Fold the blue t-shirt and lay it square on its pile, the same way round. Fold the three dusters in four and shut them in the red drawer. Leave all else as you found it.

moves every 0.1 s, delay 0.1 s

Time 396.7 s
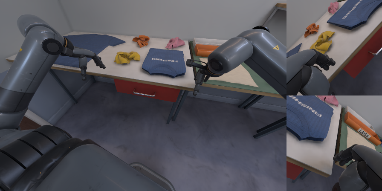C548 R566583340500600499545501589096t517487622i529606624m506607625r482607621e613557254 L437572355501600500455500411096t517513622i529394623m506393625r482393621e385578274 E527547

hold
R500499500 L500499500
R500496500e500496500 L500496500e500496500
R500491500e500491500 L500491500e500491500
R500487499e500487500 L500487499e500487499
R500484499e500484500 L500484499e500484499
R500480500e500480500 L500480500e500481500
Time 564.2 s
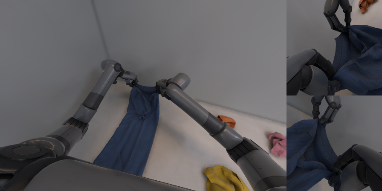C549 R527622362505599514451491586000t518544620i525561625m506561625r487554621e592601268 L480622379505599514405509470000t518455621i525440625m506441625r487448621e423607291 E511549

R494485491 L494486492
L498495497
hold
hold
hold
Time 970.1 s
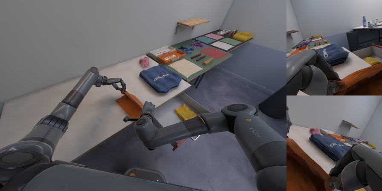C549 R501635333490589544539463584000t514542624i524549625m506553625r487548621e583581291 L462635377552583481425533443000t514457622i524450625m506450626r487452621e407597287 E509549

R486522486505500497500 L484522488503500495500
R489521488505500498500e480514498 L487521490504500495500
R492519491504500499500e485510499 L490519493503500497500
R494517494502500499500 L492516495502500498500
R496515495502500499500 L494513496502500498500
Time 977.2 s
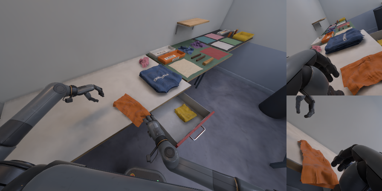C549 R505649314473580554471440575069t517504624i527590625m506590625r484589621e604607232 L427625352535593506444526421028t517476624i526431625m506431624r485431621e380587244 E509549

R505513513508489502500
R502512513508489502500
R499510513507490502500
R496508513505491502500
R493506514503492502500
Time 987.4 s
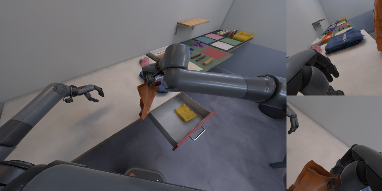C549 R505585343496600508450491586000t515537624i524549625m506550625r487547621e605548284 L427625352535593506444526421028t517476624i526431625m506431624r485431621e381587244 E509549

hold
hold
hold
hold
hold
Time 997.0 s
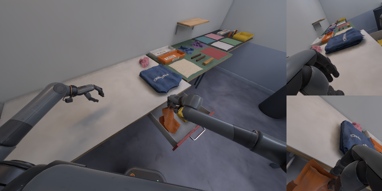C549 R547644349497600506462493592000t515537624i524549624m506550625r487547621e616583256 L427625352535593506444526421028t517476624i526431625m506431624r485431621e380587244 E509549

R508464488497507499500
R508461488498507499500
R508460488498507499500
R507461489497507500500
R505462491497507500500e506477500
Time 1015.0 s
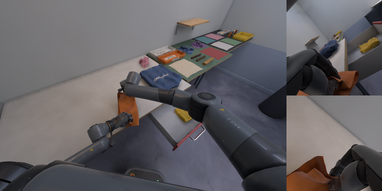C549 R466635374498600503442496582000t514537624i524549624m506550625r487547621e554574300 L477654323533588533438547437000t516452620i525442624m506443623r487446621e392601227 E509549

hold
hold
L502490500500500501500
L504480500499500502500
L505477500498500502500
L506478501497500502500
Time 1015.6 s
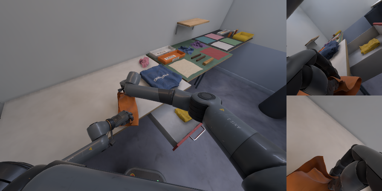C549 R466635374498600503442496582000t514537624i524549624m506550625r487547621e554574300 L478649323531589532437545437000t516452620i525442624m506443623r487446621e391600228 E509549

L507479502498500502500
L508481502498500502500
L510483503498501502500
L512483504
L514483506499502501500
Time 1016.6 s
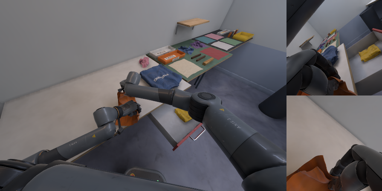C549 R466635374498600503443496582000t514537624i524549624m506550625r487547621e554574300 L492632328527593526432537437000t516452620i525442624m506443623r487446621e390601248 E509549

L514496506499502501500
L513497506499502501500
L513498506
L512498506499501501500
L508499503
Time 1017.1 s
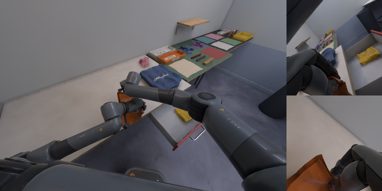C549 R466635374498600503443496582000t514537624i524549624m506550625r487547621e554574300 L499630332526594523430534438000t516452620i525442624m506443623r487446621e395603257 E509549

hold
hold
hold
hold
hold
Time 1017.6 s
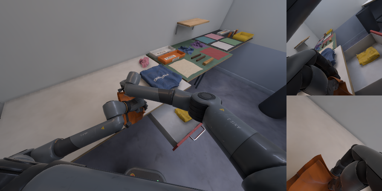C549 R466635374498600503442496582000t514537624i524549624m506550625r487547621e554574300 L499630332526594523429534438000t516452620i525442624m506443623r487446621e395604258 E509549

L499500501
hold
hold
hold
L492499496499502502500
L484499493498504503500
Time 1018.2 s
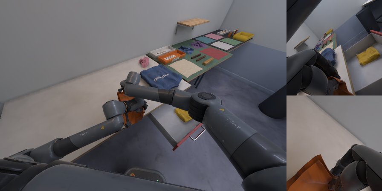C549 R466635374498600503443496582000t514537624i524549624m506550625r487547621e554574300 L499630332526594523429534438000t516452620i525442624m506443623r487446621e395604258 E509549

L480499492497505503500
L480499493497505504500
L481499494497505504500
L483500494497505504500
L483502495498505503500
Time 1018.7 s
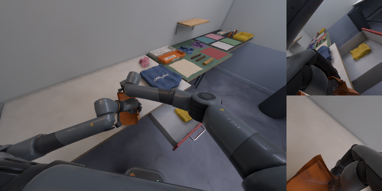C549 R466635374498600503442496582000t514537624i524549624m506550625r487547621e554574300 L489630329521596516423527443000t516452620i525442624m506443623r487446621e385590258 E509549

L483504496499505502500
L483507496499505501500
L484510497498505501500
L485512498499505502500
L485514497499504502500
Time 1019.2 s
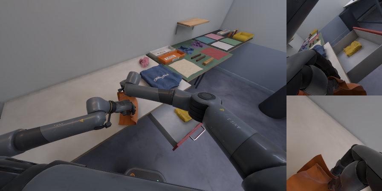C549 R466635374498600503442496582000t514537624i524549624m506550625r487547621e554574300 L479633326519597512417522449000t516452620i525442624m506443623r487446621e378576258 E509549

L484518496500503500500
L484522497501503498500
L485524497501503498500
L488524498501502498500
L492521499501501498500
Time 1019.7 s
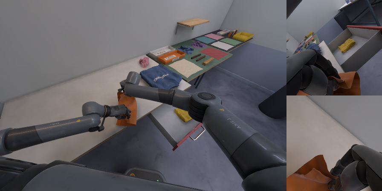C549 R466635374498600503442496582000t514537624i524549624m506550625r487547621e554574300 L471643325520597511414523455000t516452620i525442624m506443623r487446621e376569257 E509549

L496516499
L498513499501500498500
L498512499501500498500
L498509499501500498500
L499506500501500498500
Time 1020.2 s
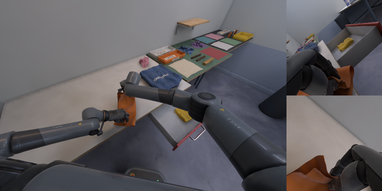C549 R466635374498600503442496582000t514537624i524549624m506550625r487547621e554574300 L468652324524596513414527456000t516452620i525442624m506443623r487446621e376572256 E509549

L500503500
hold
hold
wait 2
R493500495 L502500496500496500500
R486500491 L504500494500490500500
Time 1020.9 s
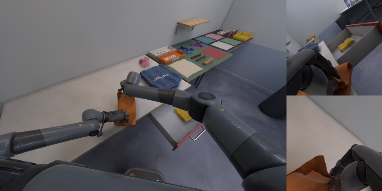C549 R466635374498600503443496582000t514537624i524549624m506550625r487547621e554574300 L468654324526596514415529456000t516452620i525442624m506443623r487446621e376572256 E509549

R484500488 L503500493500487500500
R484499488 L502500493501487500500
R484500489 L503501494501487500500
R486500491 L505501494500487501500
R486500490 L505500494500487501500
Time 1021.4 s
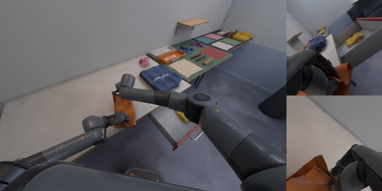C549 R458635369498600503442496582000t514537624i524549624m506550625r487547621e549575299 L470654321523595519426530440000t516452620i525442624m506443623r487446621e383591235 E509549

R486500490 L505500494500487500500e533529462
R486500489 L506501494500487500500
R487499489 L508502494500488500500
R487499489 L509502494500488500500
R488500490 L508502495500488500500
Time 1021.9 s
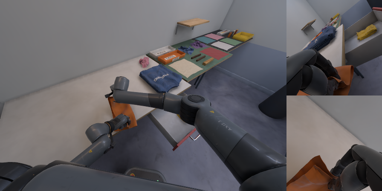C549 R451635363498600503443496582000t514537624i524549624m506550625r487547621e545576298 L474654318518596523442529424000t516452620i525442624m506443623r487446621e401605216 E509549

R493500494
L502500499500498501500
L500500500
hold
hold
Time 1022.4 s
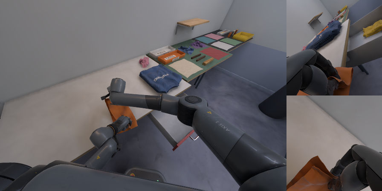C549 R447635360498600503442496582000t514537624i524549624m506550625r487547621e543576298 L476654317514596525451529418000t516452620i525442624m506444623r487446621e411609209 E509549

hold
R500500500
hold
Lt505479488i499518492m500507497r500499500
L499499499499502500500t503496497i500507497m500499499r499493500
L498499499498503501500t501516503i501494500m500491501r499489500
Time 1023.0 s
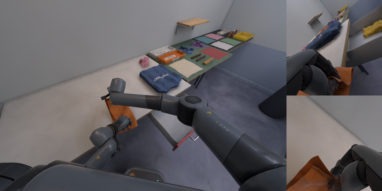C549 R447635360498600503442496582000t514537624i524549624m506550625r487547621e543576298 L476654317515596525451529418000t516452620i525442624m506444623r487446621e411609209 E509549

L497499499498503502500t501523504i501489501m500488501r499487500
L496499498498503501500t501524504i501488501m500489501r499491500
L495499498498503501500t500512502i501494501m500495501
L494499497498503501500
L492500496498503502500t500499500
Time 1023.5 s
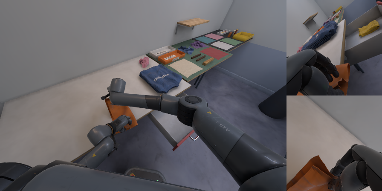C549 R447635360498600503442496582000t514537624i524549624m506550625r487547621e543576298 L474654316514597520445525420029t517476624i526431625m506431624r485431621e405607213 E509549

L490500495498503502500
L489500495498503502500
L488500494498503502500
L487500493497503502500
L486499493497503502500
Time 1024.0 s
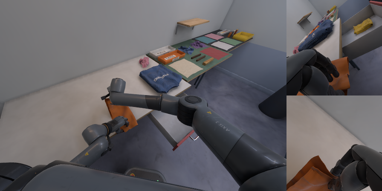C549 R447635360498600503442496582000t514537624i524549624m506550625r487547621e543576298 L468654313511598516440520422028t517475624i526431625m506431625r485431621e397601214 E509549

L485497493498503501500
L485495492498503501500
L484492491498503502500
L482490493498503501500
L481489497497504498500
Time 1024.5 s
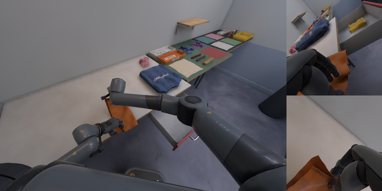C549 R447635360498600503442496582000t514537624i524549624m506550625r487547621e543576298 L460652308509599511436515425028t517475624i526431625m506431625r485431621e388590215 E509549

L479487501496504496500
L476484506496504496500
L475483510496504496500
L477484512496504496500
L478484512496504497500e493425547
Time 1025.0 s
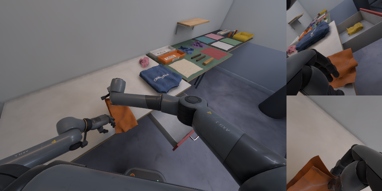C549 R447635360498600503442496582000t514537624i524549624m506550625r487547621e543576298 L446644310516599504431514429028t517475624i526431625m506431625r485431621e373557230 E509549

L482486512497503498500e501438541
L488488511497502498500e502473517
L488488510498502498500
L486487509499502498500
L486489508498502498500e498523483
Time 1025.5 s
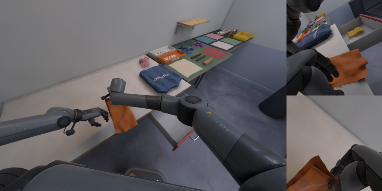C549 R447635360498600503442496582000t514537624i524549624m506550625r487547621e542576297 L437637316520598499429514431028t517475624i526431625m506431625r485431621e373543238 E509549

L491493505e499517489
L497497502499501499500e500507497
Le500501500
hold
hold
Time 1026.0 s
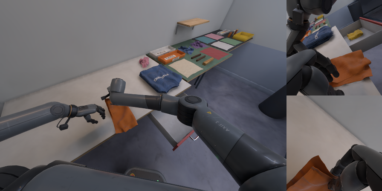C549 R447635360498600503442496582000t514537624i524549624m506550625r487547621e543576298 L433634319522598497428514433028t517475624i526431625m506431625r485431621e373549233 E509549

L500500500
L501500500t499498500i500503500m500502500r500502500
R499496502 L507502499500500502500t499495500i499506500m500506500r500505500e500499504
R496492504 L515505497501500504500t500495500i499506500r500505500e500495509
R495490505e493488503 L520506497501500504500t500498499i500502499m500501499r500504500e500494513
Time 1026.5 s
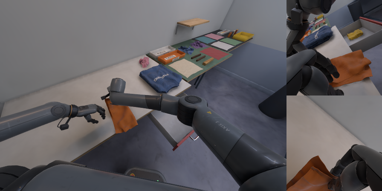C549 R447634361498600503442496582000t514537624i524549624m506550625r487547621e543576298 L434635318521598497427513433023t517473624i525434625m506433625r486433621e373549234 E509549

R495490505e493486503 L522506498501500504500t501489497i499507498m500503499e500495516
R496491505e494488503 L523507500502500504500t500499500i500501500m500501500e500497520
R496493504e495489502 L523507501502501504500t501493498i500505499m500503499r500501500e500506518
R498495503e496490503 L524507502502501504500t501486495i499509497m500505498
R498496502e497491502 L525508504502500504500t502483494i499510497m500506498
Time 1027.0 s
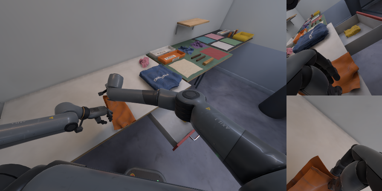C549 R444630363498600503443496582000t514537624i524549624m506550625r487547621e539570299 L446639318513599498426509434011t517466622i525440624m506437624r486437621e373548243 E509549

L529509506502500503500t499508503i500494502m500499501
L533510509501500503500
L537511511501500503500
L539512512502501503500
L534512511502501503500
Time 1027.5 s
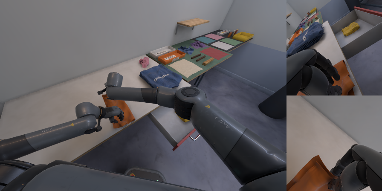C549 R444629364498600503443496582000t514537624i524549624m506550625r487547621e539568300 L463644322507600500425505435012t517467623i525438625m506438624r486438621e376576248 E509549

L525512508502500503500
L514511504501500502500
L506510501
L501509501
L500509501
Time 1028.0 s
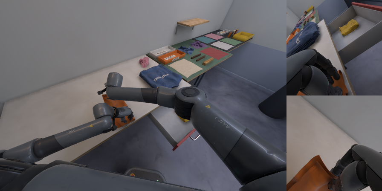C549 R444629364498600503443496582000t514537624i524549624m506550625r487547621e538568299 L474650325502600502424503436014t517468624i525438625m506438624r486438621e385592254 E509549

L500506500
hold
hold
L500503502499500502500
L499506504497500503500
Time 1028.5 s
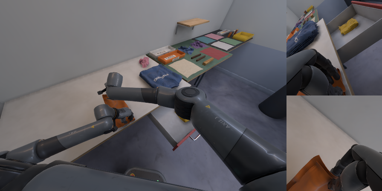C549 R444629364498600503443496582000t514537624i524549624m506550625r487547621e538568299 L474653325502600502424503436014t517468624i525438625m506438624r486438621e385593253 E509549

L499508505496500504500
L499508505497500504500
L500505503
hold
hold
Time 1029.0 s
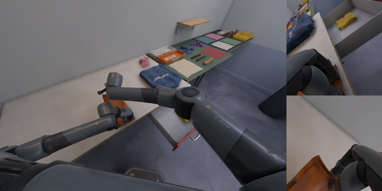C549 R444629364498600503443496582000t514537624i524549624m506550625r487547621e538568299 L474656327496600497424496436014t517469624i525438625m506438624r486438621e387594258 E509549

hold
hold
L499500499500500499500t500502500i500498500m500497501r500498500
L497500498501500499500
L497500497501500499500t500506500i501495500m500494500r499494500
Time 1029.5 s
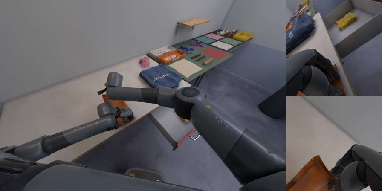C549 R444629364498600503443496582000t514537624i524549624m506550625r487547621e538568299 L473656327497600498424496436016t517469624i525437625m506437625r486437621e387594258 E509549

L497500497501500499500t500502500i500498500m500499500r500498500
L497500498t500506500i501494500m500494500r499494500
L498500498t500502500i500498500m500498500r500499500
L498500498t500507500i501494500m500494500r499494500
L497500498t500502500i500499500m500499500r500499500
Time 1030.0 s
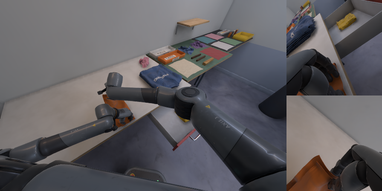C549 R444629364498600503443496582000t514537624i524549624m506550625r487547621e538568299 L472656326498600499423498436028t516475624i526431625m506431625r485431621e386593255 E509549

L497500497t500506500i501494500m500494500r499494500
L498500497t500501500i500499500m500499500r500499500
L498500498500500499500t500506500i501494500m500494500r499494500
L497500498t500502500i500499500m500499500r500499500
L497500498t500507500i501494500m500494500r499494500
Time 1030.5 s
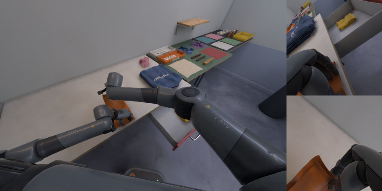C549 R444629364498600503443496582000t514537624i524549624m506550625r487547621e538568299 L470656325499600499423499436040t516481624i526425625m506424625r485424621e385592254 E509549

L497500497t500501500i500499500m500499500r500499500
L497500497501500500500t501506500i501494500m500494500r499494500
L498500498t501502500i500499500m500499500r500498500
L498500498t500507500i501494500m500494500r499494500
L498500498t500502500i500498500m500498500r500499500
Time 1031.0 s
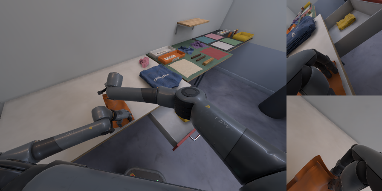C549 R444629364498600503443496582000t514537624i524549624m506550625r487547621e538568300 L469656324499600500423499436050t517487624i527420625m506420625r484419621e383590252 E509549

L497500497t500506500i501494500m500494500r499494500
L497500497t500502500i500498500m500498500r500498500
L497500498t500507500i501493500m500493500r499493500
L498500498t500503500i500498500m500498500r500498500
L498500498t500507500i501493500m500493500r499493500
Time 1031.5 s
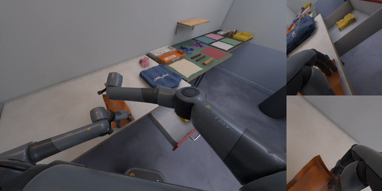C549 R444629364498600503443496582000t514537624i524549624m506550625r487547621e538568300 L467657322499600500423499436065t517494624i527412625m506412625r484412621e382589251 E509549

L497501498t500503500i500497500m500497500r500497500
L497501497t500508500i501492500m500492500r499492500
L497500497t500504500i500497500m500496500r500496500
L497500498t500508499i501493499m500491499r499492500
L498501498t500508499i501492499m500488499r499491500
